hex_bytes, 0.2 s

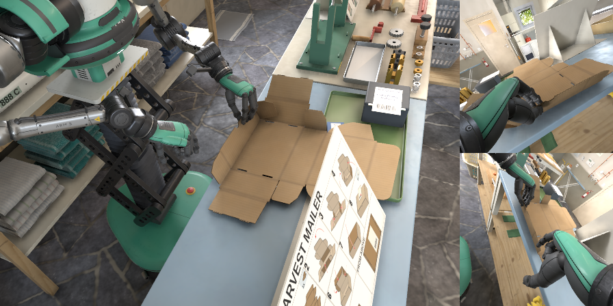R -190 674 642, -1 100 1, 94 0 33, 49, tips 15 3 124, 15 90 125, 6 44 74, -10 40 66, -22 39 60. L -25 723 817, 9 90 -43, -81 31 49, 0, tips 16 -39 123, 22 -51 125, 4 -51 123, -13 -50 122, -28 -50 109. Base. Camera 784, -6 73 69, 100 9 0

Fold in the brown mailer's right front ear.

8008008008008008007E380080080080080080080080080080080080080080080080681B7E1800800800FED80080080080280D7FA8008008007FF80D7F57FE80C800800800800
